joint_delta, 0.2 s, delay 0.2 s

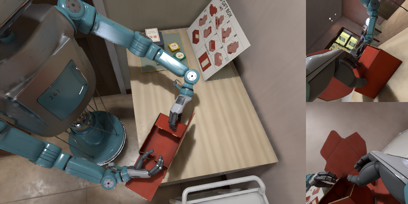R joints 19 1 -7 62 123 -42 -40, 546 -44 896, 20 98 3, 96 -20 17, 29, tips 24 29 124, 21 73 125, 6 72 125. L joints 57 24 -46 46 115 -72 -110, 576 130 906, 25 -47 -85, 19 88 -43, 49, tips 15 -16 125, 21 -81 126, 4 -78 126. Torso joints 346. Base. Camera 596 -182 1704, -19 41 -89, 91 42 1

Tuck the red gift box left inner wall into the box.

R501497507478504488487509t491492501i500499500m498501500 L469521494576464570507499t500500500i500502500m500499500 B500500500
